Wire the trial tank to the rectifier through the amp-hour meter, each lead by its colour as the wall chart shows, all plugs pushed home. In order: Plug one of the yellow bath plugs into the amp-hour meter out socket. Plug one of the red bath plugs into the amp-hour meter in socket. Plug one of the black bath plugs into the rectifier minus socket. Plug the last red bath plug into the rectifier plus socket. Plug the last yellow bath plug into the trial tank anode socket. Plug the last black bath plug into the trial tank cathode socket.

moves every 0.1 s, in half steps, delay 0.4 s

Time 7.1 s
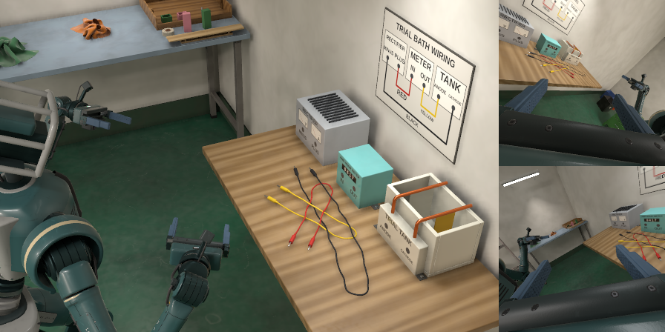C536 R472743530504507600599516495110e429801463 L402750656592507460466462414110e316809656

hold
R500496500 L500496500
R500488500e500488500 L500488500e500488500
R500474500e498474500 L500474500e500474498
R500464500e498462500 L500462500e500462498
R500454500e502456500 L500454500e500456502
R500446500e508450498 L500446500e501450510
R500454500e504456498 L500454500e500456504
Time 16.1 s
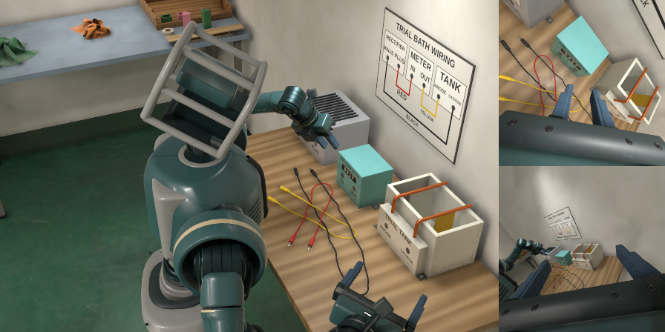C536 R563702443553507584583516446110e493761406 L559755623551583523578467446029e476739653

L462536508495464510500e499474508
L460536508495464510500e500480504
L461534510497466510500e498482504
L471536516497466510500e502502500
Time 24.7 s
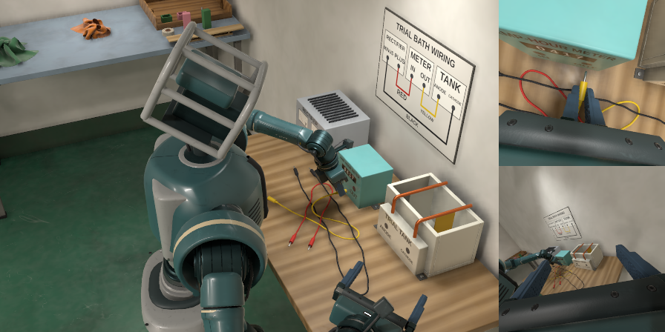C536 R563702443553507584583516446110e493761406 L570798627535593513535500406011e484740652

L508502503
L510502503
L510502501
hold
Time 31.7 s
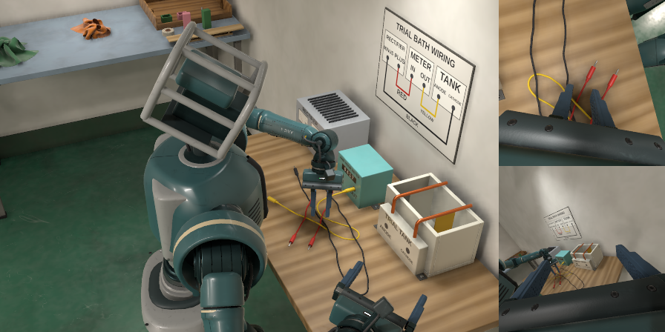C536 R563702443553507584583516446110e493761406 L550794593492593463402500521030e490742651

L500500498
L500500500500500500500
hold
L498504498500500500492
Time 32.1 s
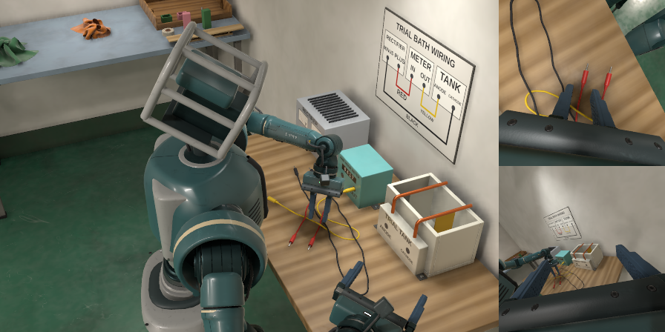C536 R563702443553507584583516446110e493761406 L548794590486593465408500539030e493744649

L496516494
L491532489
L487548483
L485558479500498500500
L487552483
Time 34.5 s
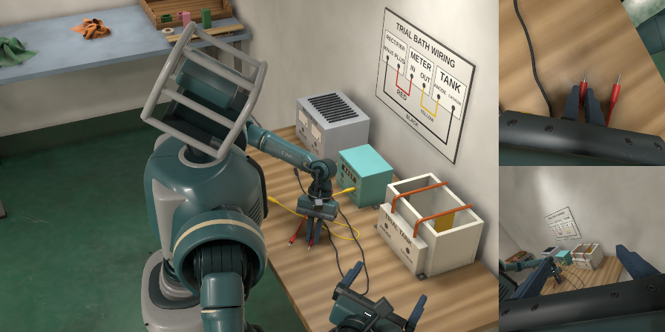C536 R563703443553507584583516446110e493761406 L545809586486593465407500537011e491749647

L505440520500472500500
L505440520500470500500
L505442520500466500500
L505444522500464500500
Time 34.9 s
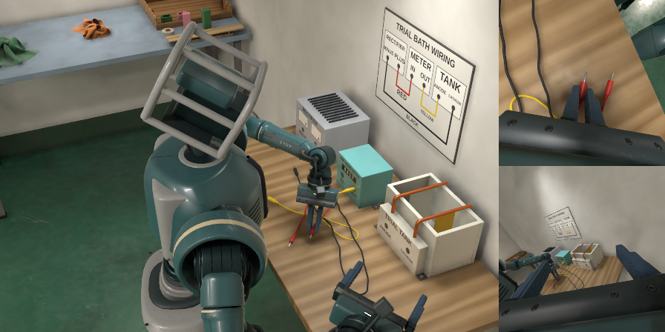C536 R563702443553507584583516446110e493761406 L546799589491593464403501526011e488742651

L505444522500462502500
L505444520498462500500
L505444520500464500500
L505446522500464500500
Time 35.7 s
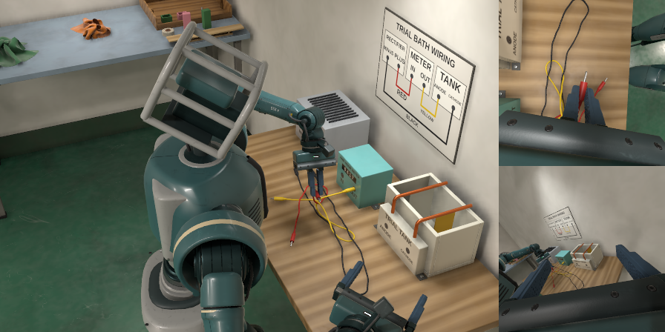C536 R563702443553507584583516446110e493761406 L548773598510593464403500474011e478719657

L510494539500462500500
L511506543500462500500
L511514547500462500500
L513516549500464500500
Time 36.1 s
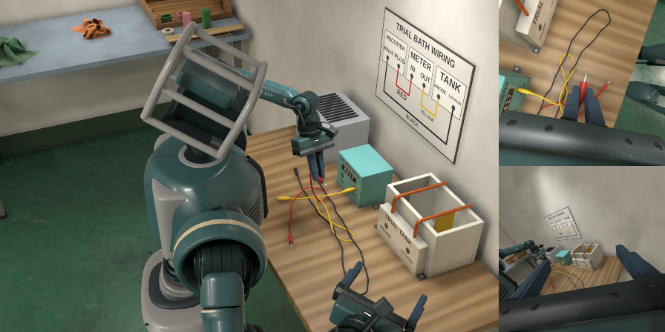C536 R563702443553507584583516446110e493761406 L550765604520593468415500447011e473707658

L513518549500462500500
L511520549502462500500
L511520549502462500500
L511520549500462500500
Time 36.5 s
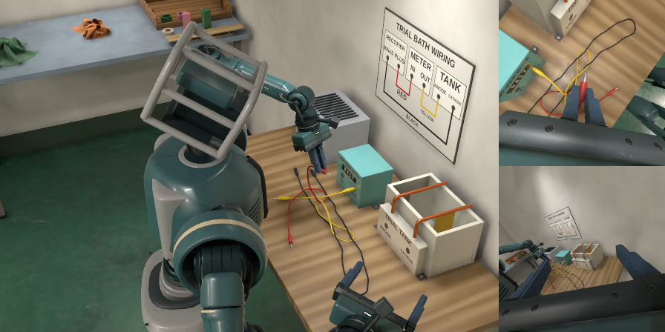C536 R563702443553507584583516446110e493761406 L552767613528593475434500425011e469700657

L513520547500462500500
L511524545502462500500
L511530541502462500500
L510536535500464500500
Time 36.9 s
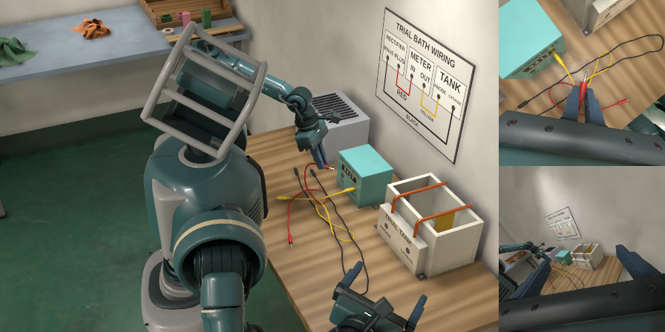C536 R563702443553507584583516446110e493761406 L555771624535593484459500409011e469697656

L508544532500464500500
L506552528500462500500
L505554524500462500500
L505554520502464500500
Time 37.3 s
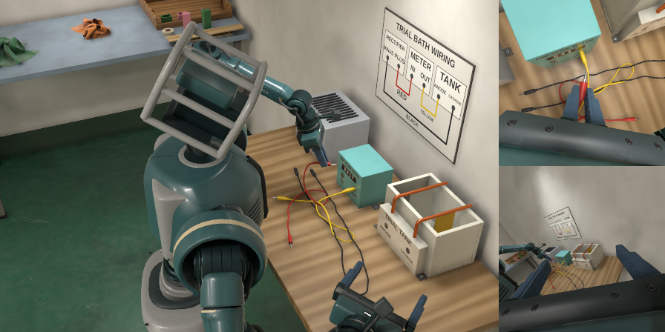C536 R563702443553507584583516446110e493761406 L558777634538593495486500401011e470700657

L505550518502468500500
L505544516500472500500
L503534512500478500500
L501524508500484500500
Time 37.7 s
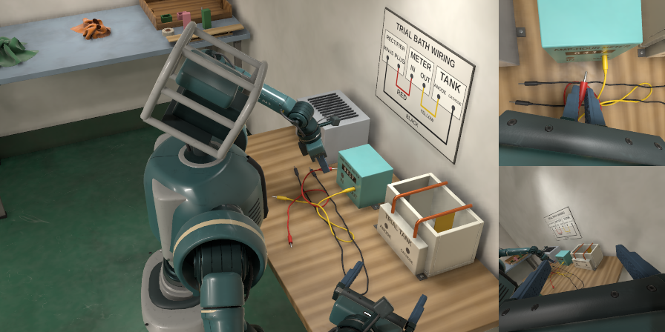C536 R563702443553507584583516446110e493761406 L559788640537593505514500401011e473710658

L500514504500490500500
L500504502
hold
hold
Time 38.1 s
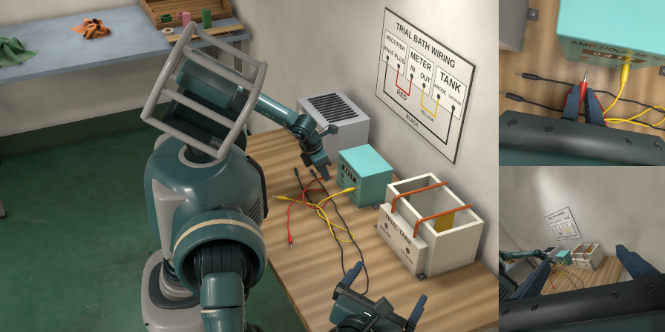C536 R563702443553507584583516446110e493761406 L560797643536593512533500406011e475717658

L510500503
L518500507
L520502507
L518502507
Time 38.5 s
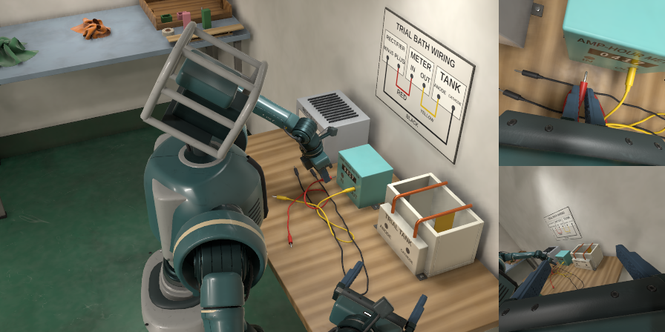C536 R563702443553507584583516446110e493761406 L560798643535593513536500407011e475718658

L516500507
L512500505
L510502503
L510502503
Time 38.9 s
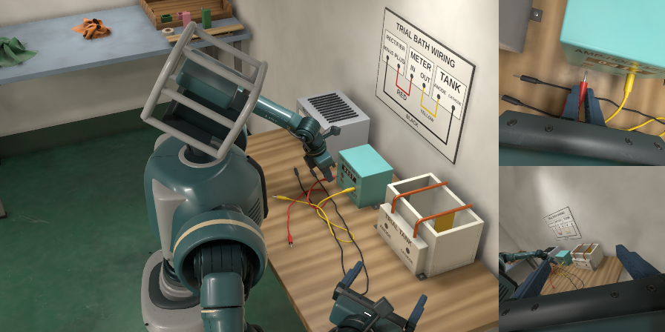C536 R563702443553507584583516446110e493761406 L564798644535593513536500407011e477723657

hold
hold
hold
L508502501
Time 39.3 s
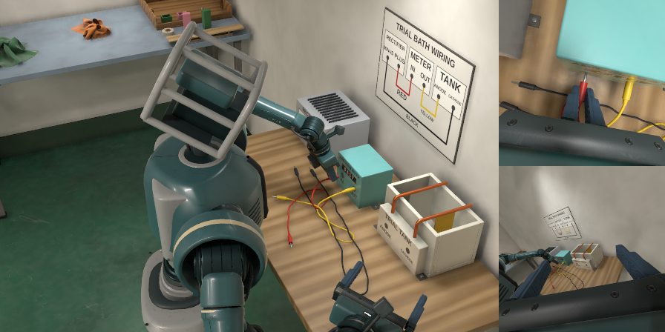C536 R563702443553507584583516446110e493761406 L567798646535593514536500407011e478725657

L514502505
L518502507500502500500
L518502505
L520502507
L520502507
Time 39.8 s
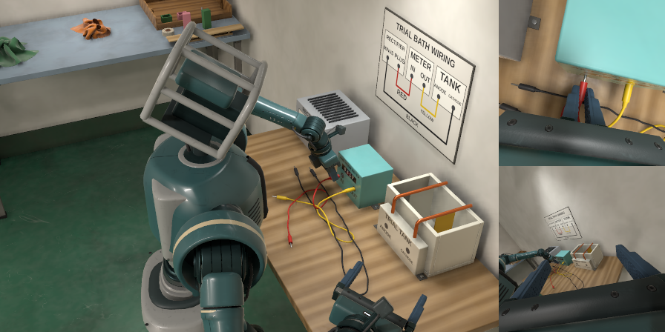C536 R563702443553507584583516446110e493761406 L568798646535593514536500407011e479727656

L516502505
L514502505
L506502502
L498502498
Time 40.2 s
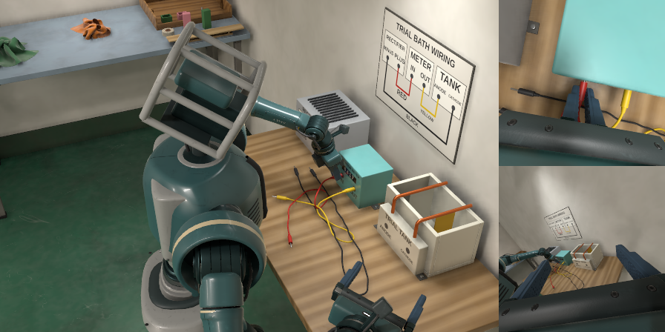C536 R563702443553507584583516446110e493761406 L570798647534593513536500407011e481729656

L496500496
hold
L498500496
hold
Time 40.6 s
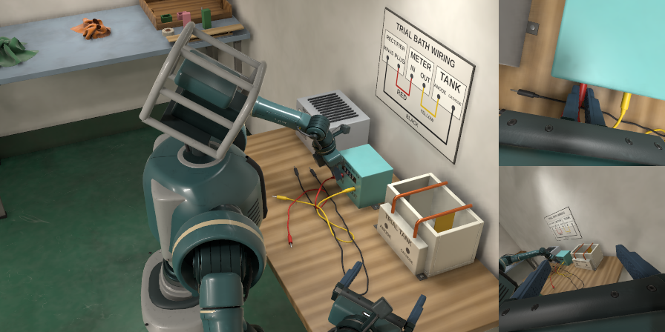C536 R563702443553507584583516446110e493761406 L570798647535593513536500407011e480728656

L498500496500500500514
L498500496500500500510
hold
hold
L498498500500500500509
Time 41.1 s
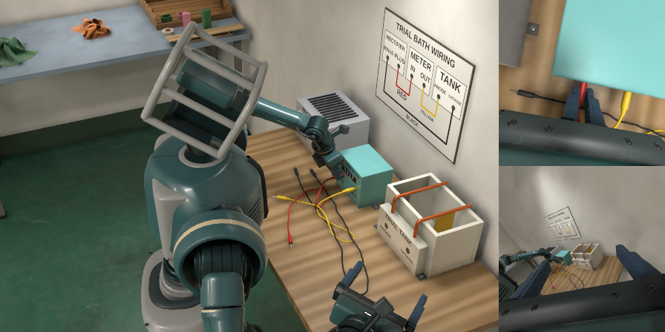C536 R564702443553507584583516446110e493761406 L570798647536592514536500407012e480728656

L490486499500496500500
L480472495500490500500
L468468496500480500500
L458470499500472500500
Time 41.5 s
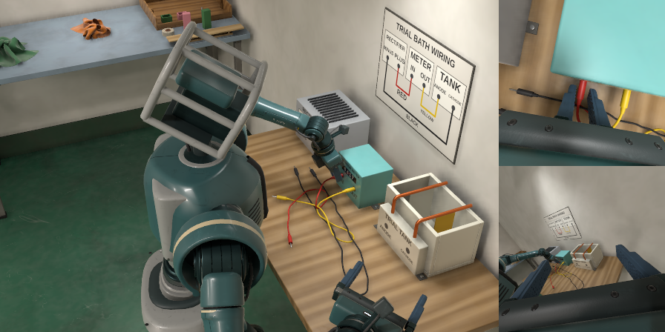C536 R563702443553507584583516446110e493761406 L569798646536592514536500407023e480728656

L454480503500468500500
L454492505502466500500
L454498509502464500500
L455498511502462500500
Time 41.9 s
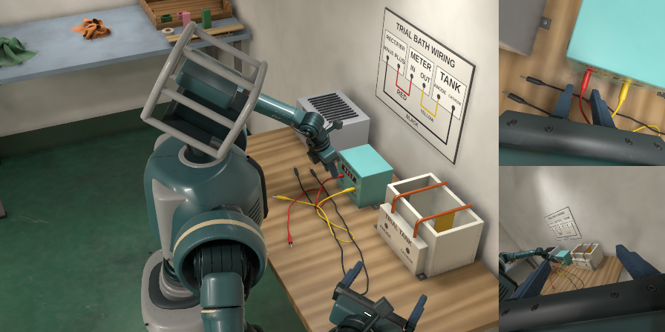C536 R563702443553507584583516446110e493761406 L563792646533592519549500413030e476719658

L463500514500464500500
L475502516500464500500
L481506519502462500500
L485506519502464500500
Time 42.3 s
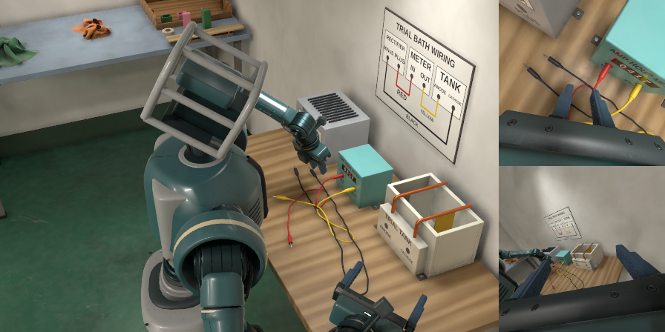C536 R563702443553507584583516446110e493761406 L553791647527592528570501429030e474711658

L485506521502464500500
L485506521500464500500
L485506521500464500500
L485506523502462500500
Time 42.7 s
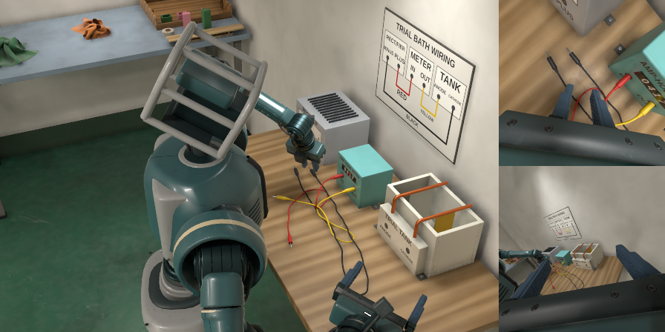C536 R563702443553507584583516446110e493761406 L548791651519592535587501451030e474711658

L487506521502464500500
L487506521502464500500
L485506521502464500500
L485506519502466500500
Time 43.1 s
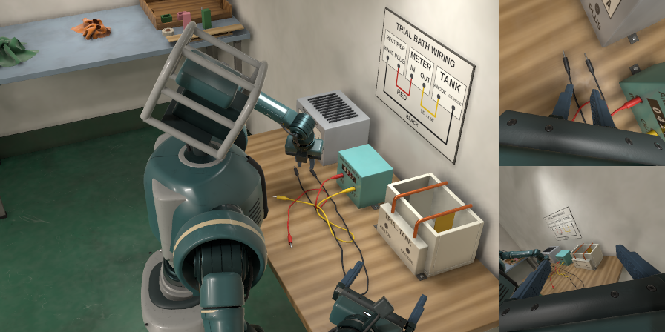C536 R563702443553507584583516446110e493761406 L545793656508591540597501478030e475714658

L489504515502472500500
L493502510500480500500
L496502506500490500500
L498502502500496500500
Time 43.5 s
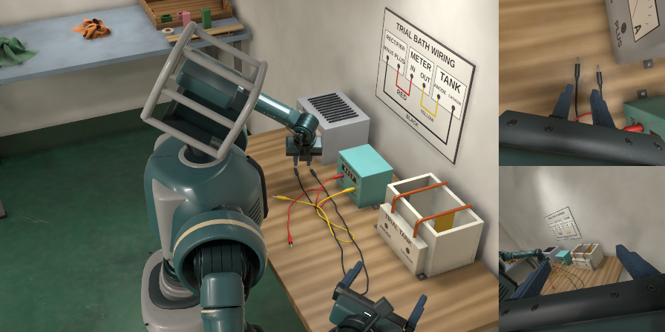C536 R563702443553507584583516446110e493761406 L542794661498591542600500505030e476718658

hold
hold
L497514510500500500492
L495532520
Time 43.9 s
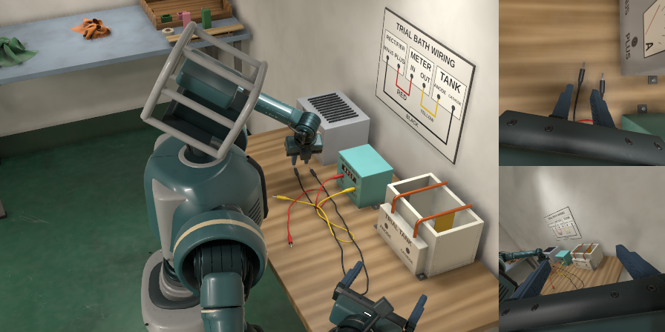C536 R563702443553507584583516446110e493761406 L541795662494591541599500515030e476719658

L494548528
L494554530
L495550522
L497540514
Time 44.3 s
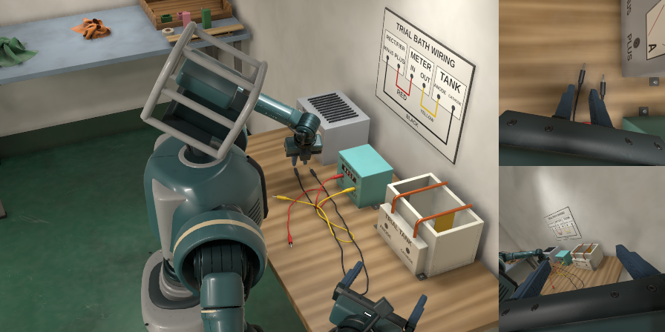C536 R563702443553507584583516446110e493761406 L540798665493591541599500515022e476720657

L499526508
L498516504
L500508500
L500502498500502500500
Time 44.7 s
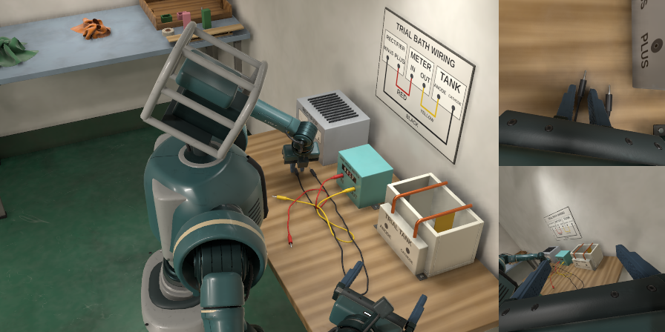C536 R563702443553507584583516446110e493761406 L539809670493591541599500515022e477725657

hold
L500502498500500500478
hold
hold
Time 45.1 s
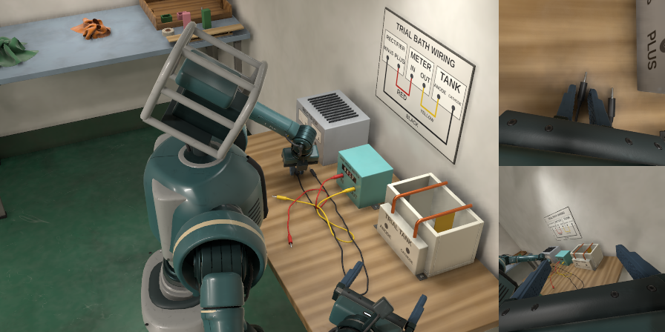C536 R563702443553507584583516446110e493761406 L539810670494591542599500515021e477726657

hold
hold
L498502500
hold
hold
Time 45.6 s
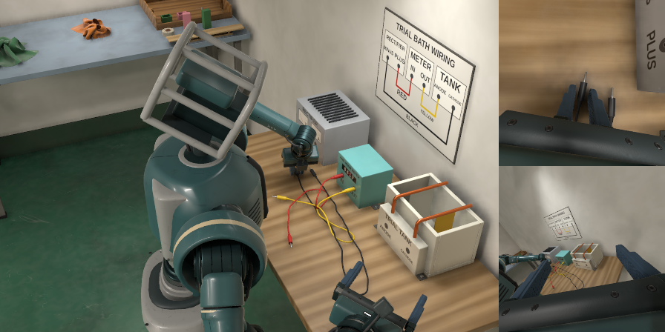C536 R563703443553507584583516446110e493761406 L539810670494591542599500515013e477726657

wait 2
L498492504500502500500
L497478508500506502500
L499462512500510500500
L499452516500512500500
L499440518500516500500
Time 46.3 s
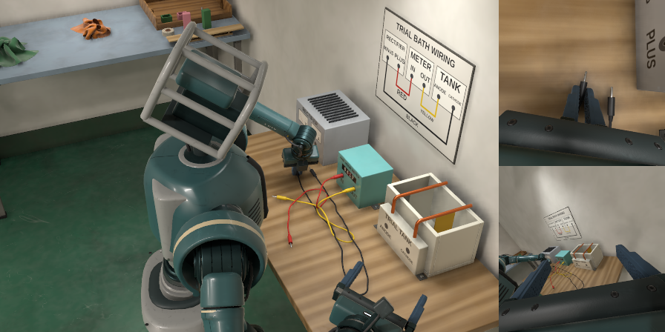C536 R563703443553507584583516446110e493761406 L539810670494591541599500514010e477725657

L497428520500520500500
L495418522500526500500
L495410522500530500500e475404488
L495408520500530500500
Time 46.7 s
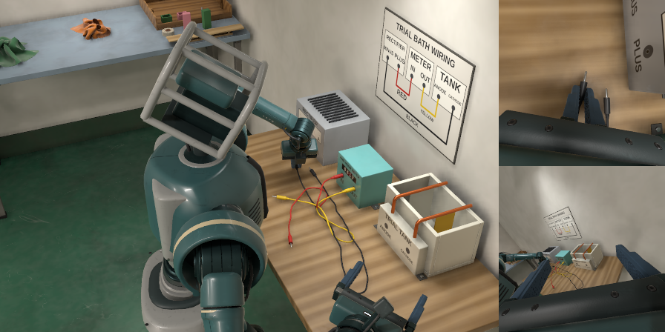C536 R563702443553507584583516446110e493761406 L539802673497591542600500506010e474714658

L495408522500532500500
L494422526498536500500
L494438530498536500500
L492462535500536500500
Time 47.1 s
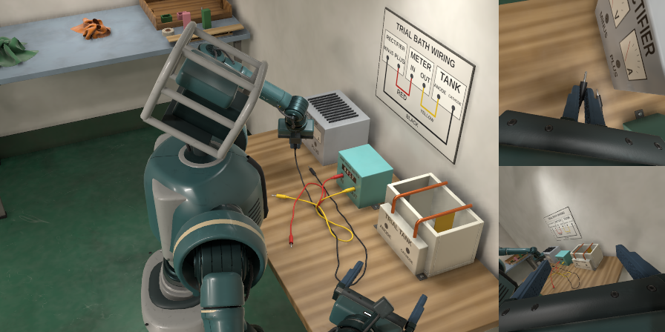C536 R563702443553507584583516446110e493761406 L538783678506591542599500486010e469693655

L493484541502536500500
L491504545502536500500
L491520549500538500500
L491532549500538500500
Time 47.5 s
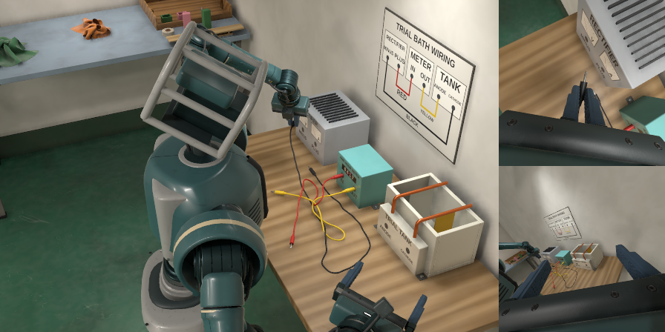C536 R563703443553507584583516446110e493761406 L536767683517591539592500460010e462681650

L491540549500538502500
L493546547502536502500
L497552542502534500500
L498562538500534500500
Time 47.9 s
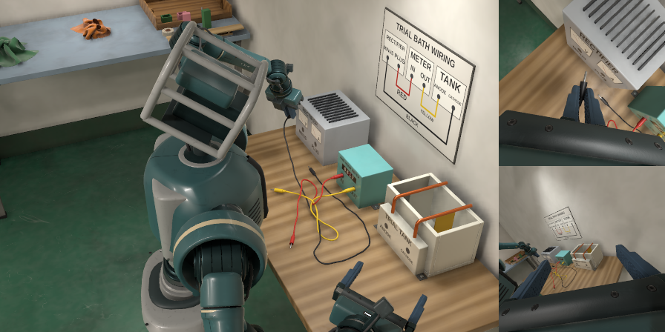C536 R563702443553507584583516446110e493761406 L535769693527591533577500437010e460683650

L500568536500532500500
L500564530502528500500
L500556524502524500500
L501546518502520500500
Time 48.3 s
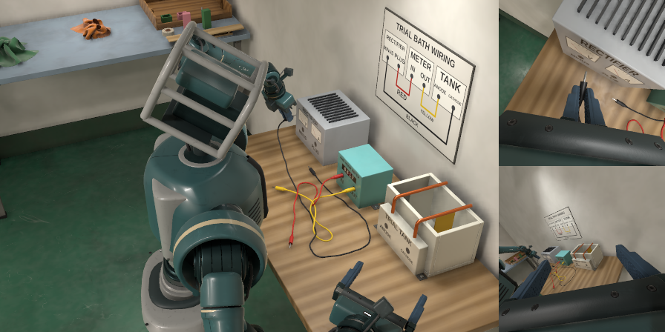C536 R563702443553507584583516446110e493761406 L534780703534591525558500418010e461695654

L501534514500514502500
L501518508500508502500
hold
hold
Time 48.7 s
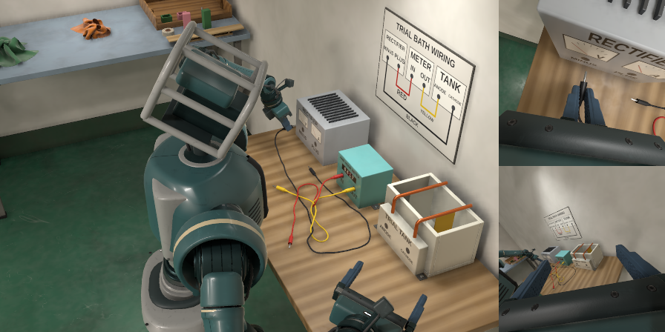C536 R563702443553507584583516446110e493761406 L534794710539590518541500409010e466706657

hold
hold
hold
hold
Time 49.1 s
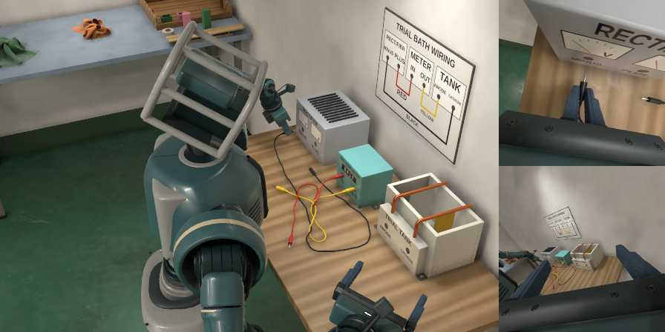C536 R563702443553507584583516446110e493761406 L534797711539591516536501407010e468708657

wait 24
L508502505
L519504509
L523504509
L520502507
L514500505
L512502503
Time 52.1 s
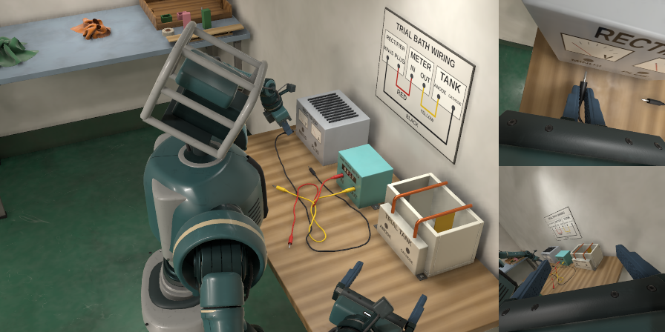C536 R563702443553507584583516446110e493761406 L536797712539591516536501407010e469709657

L510502505
L508502503
L506500502
hold
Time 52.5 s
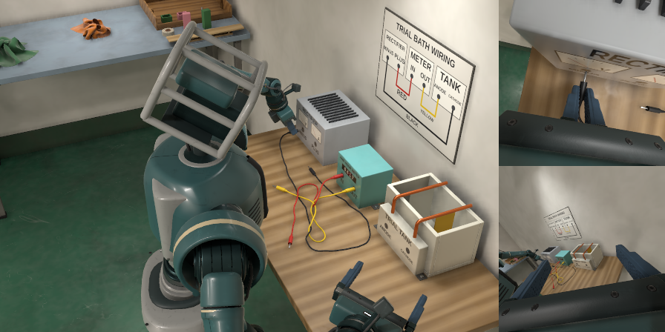C536 R563702443553507584583516446110e493761406 L539798713539591516536501407010e472712658

hold
L502500500500500498500
hold
hold
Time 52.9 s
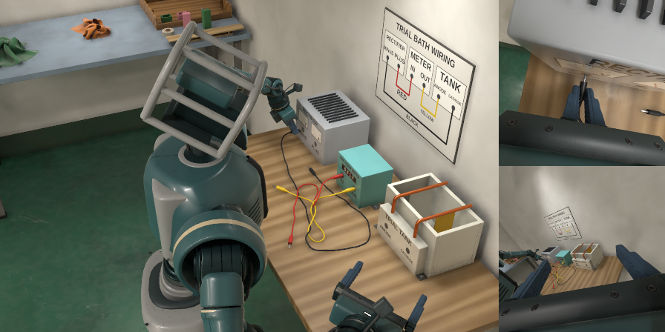C536 R563702443553507584583516446110e493761406 L540798714539591516536501407010e473713658

hold
L508500503
L514500505
L518500507
L518500507
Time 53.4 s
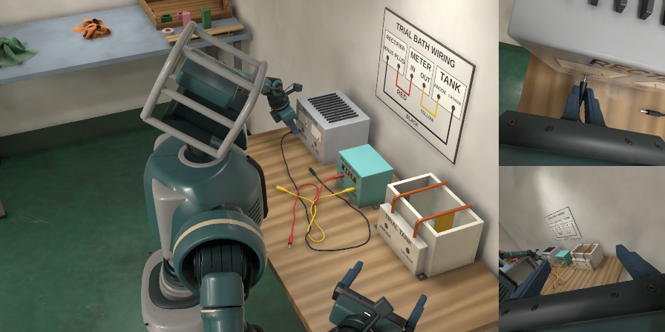C536 R563702443553507584583516446110e493761406 L540798714539591516536501407010e473713658

L520500507
L522500507
L518500507
L514500505
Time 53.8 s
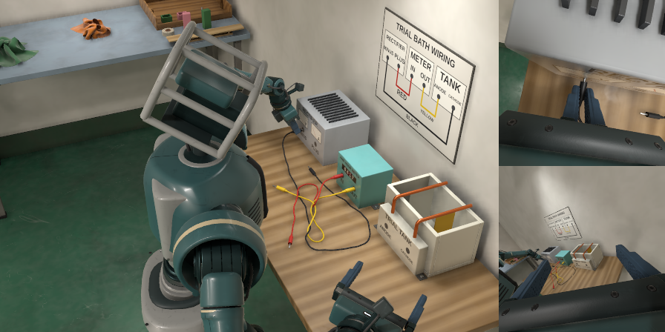C536 R563702443553507584583516446110e493761406 L542798715539591515536500407010e475715658

L506500502
L498500498
L496500496
hold
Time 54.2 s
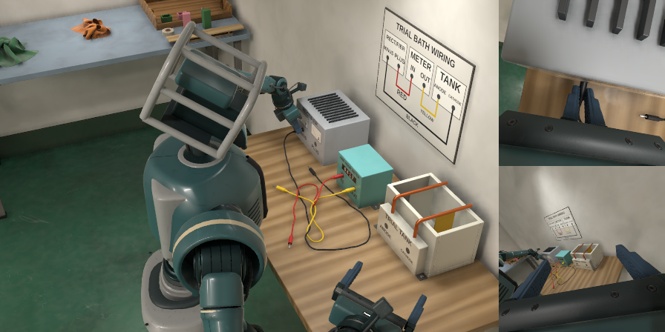C536 R563702443553507584583516446110e493761406 L543798715538591515536500407010e476717658

hold
L498500498498500502514
L498500498498500502511
hold
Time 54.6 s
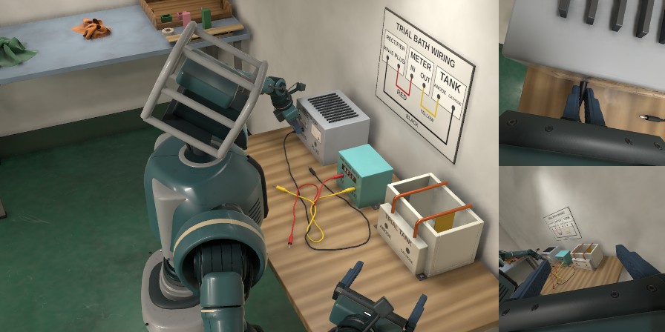C536 R563702443553507584583516446110e493761406 L543798715540590516536501407010e475715658

hold
L498498498500502500509
L492486495500506500500
L483472487500510500500
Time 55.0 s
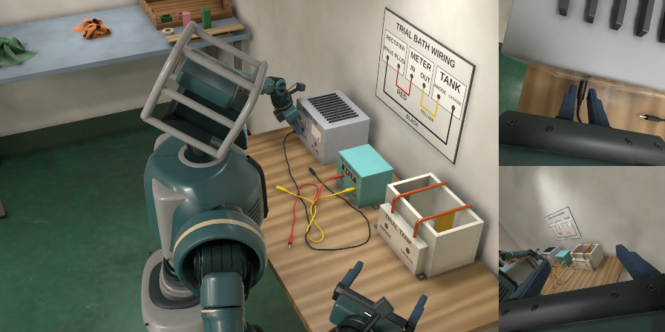C536 R563702443553507584583516446110e493761406 L543798715539591516536500407021e475715658

L480466471500520500500
L481470455500528500500
L486482441500534500500
L492492430500538500500
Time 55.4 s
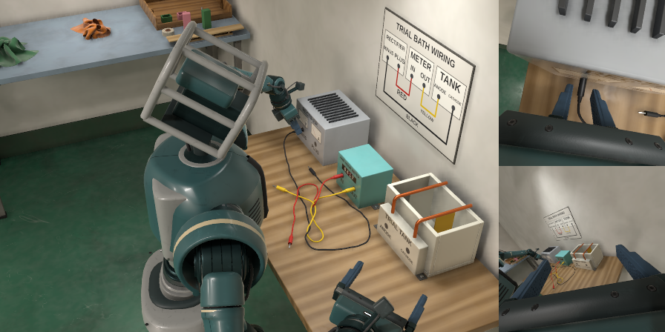C536 R563702443553507584583516446110e493761406 L541795713540591514532501405030e472712658

L495498426498538500500
L497498426498538500500
L497498424500538500500e478492495
L497498424500538500500e480494495
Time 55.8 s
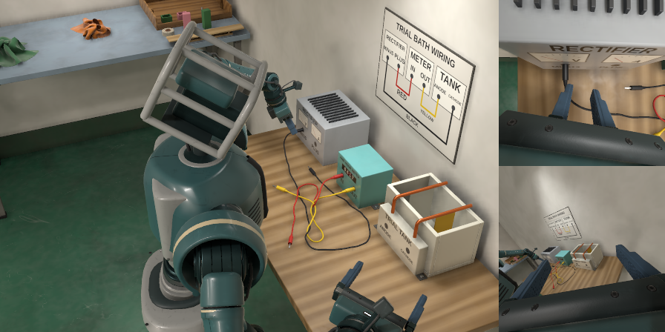C536 R563702443553507584583516446110e493761406 L538791701542591505508501400030e465704657

L497498426498538500500
L495500424498538502500
L495502424500538500500
L495504426500538500500
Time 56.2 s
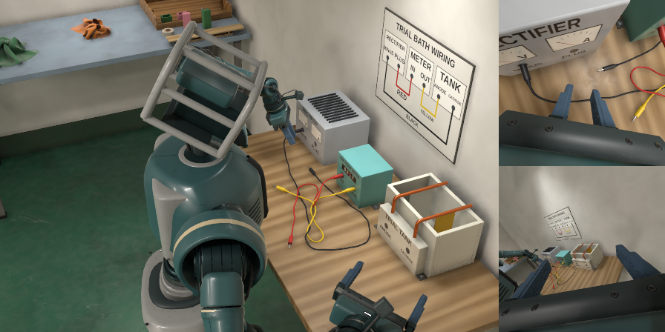C536 R563702443553507584583516446110e493761407 L537790684542591493480502402030e460701655

L495504426500538500500
L497504426500538500500
L495504424498538502500
L495504424498538502500
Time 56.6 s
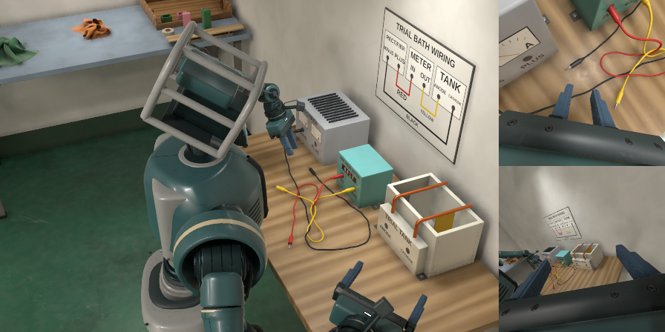C536 R563702443553507584583516446110e493761407 L536791668537591481452502412030e458699654

L497504426500540500500
L497504426500538500500
L495504424500538500500
L495502426500538500500
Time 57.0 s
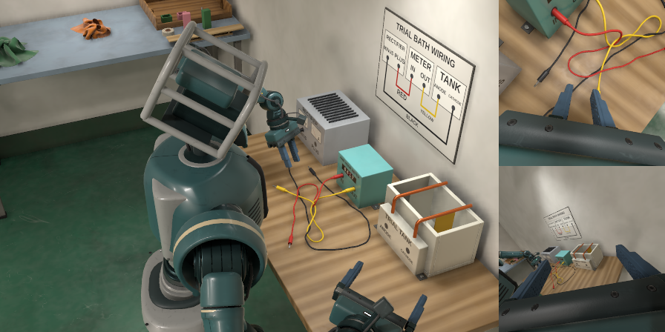C536 R563702443553507584583516446110e493761406 L535792651529591472429501430030e458699654

L497502424498538502500
L497504424498538502500
L497504426500538500500
L495504426500538500500
